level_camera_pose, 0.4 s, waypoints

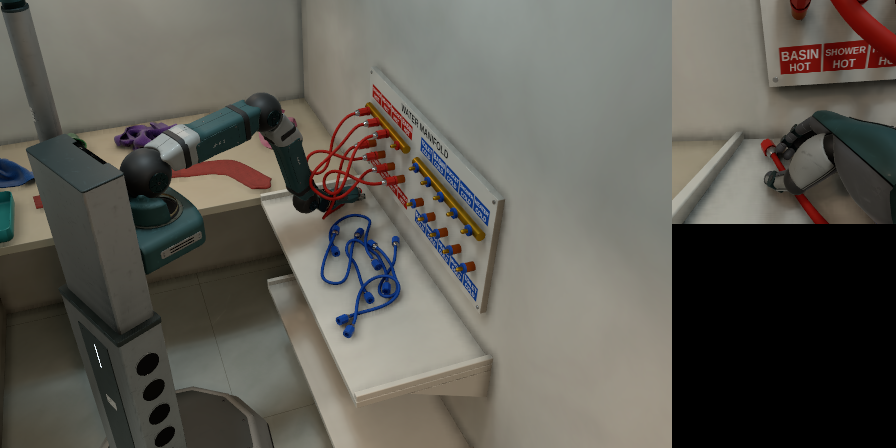R 35 1248 1840, 8 65 75, 98 -18 5, 31, tips 16 23 125, 21 69 126, 4 68 126. Base. Camera 2046, 0 59 81, 100 0 0
R509812710508565575598482505031t500500500i500500500m500500500 B500500500

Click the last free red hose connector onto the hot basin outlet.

R509812710509565575598482505000t499518499i500487500m500478497
